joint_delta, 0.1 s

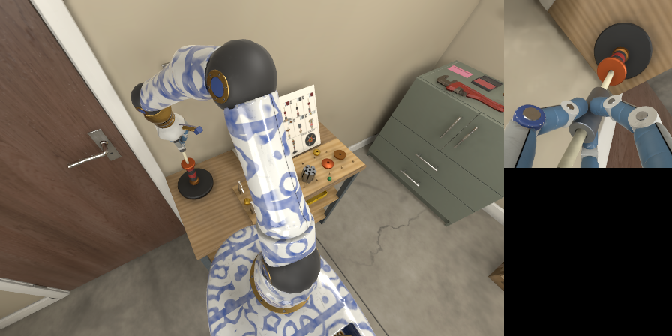R joints 6 29 28 100 -39 47 -67, 583 79 299, 29 -17 -94, -30 92 -26, 17, tips 0 -9 145, 8 6 147, -25 17 149. Torso joints 593. Base. Head -29 54. Camera 4 116 867, 51 -28 -81, -48 -88 0

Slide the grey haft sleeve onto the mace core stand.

R474541466524452441554485t500508495i495498498m513490495 B500500500 E500500
